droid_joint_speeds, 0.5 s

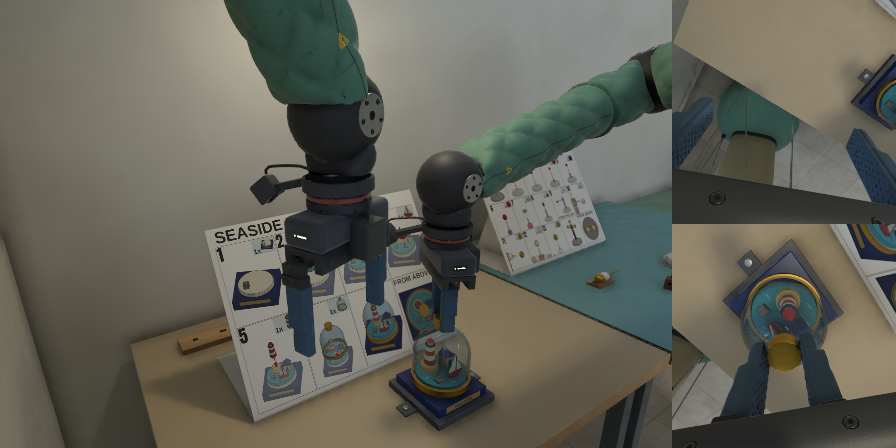R joints 80 66 -103 136 -110 78 28, 502 -276 139, 0 0 -100, 70 -72 0, 26. L joints 135 1 -140 128 -65 31 -88, 512 -48 249, 0 0 -100, 0 -100 0, 110. Torso joints 821. Camera 254 270 490, 60 -73 -32, -78 -63 -4

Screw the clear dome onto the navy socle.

[-0.11, 0.01, 0.13, 0.01, -0.01, 0.04, 2.01, 1.00, 0.00, 0.01, 0.01, 0.00, 0.01, 0.01, -0.01, 0.00, -0.004]
